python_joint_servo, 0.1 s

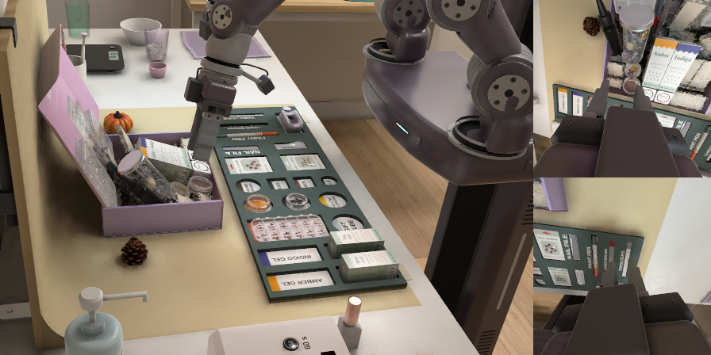R joints 13 11 35 95 0 39 -30, 417 -271 129, 0 0 -100, 30 -95 0, 22. L joints -25 39 3 97 -31 36 46, 517 53 126, 26 21 -94, -1 -98 -22, 46. Torso joints 631. Base. Camera 694 1006 674, -26 -81 -52, -96 25 9
right.servo_j([0.224, 0.199, 0.605, 1.665, -0.003, 0.674, -0.529])
right.gripper.move(0.022)
left.servo_j([-0.428, 0.683, 0.059, 1.685, -0.533, 0.626, 0.806])
left.gripper.move(0.046)
torso.move(0.631)
base.move(0.000, 0.000, 0.000)

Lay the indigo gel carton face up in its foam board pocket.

right.servo_j([0.224, 0.198, 0.605, 1.667, 0.000, 0.674, -0.530])
left.servo_j([-0.528, 0.810, 0.024, 1.494, -0.565, 0.740, 0.946])
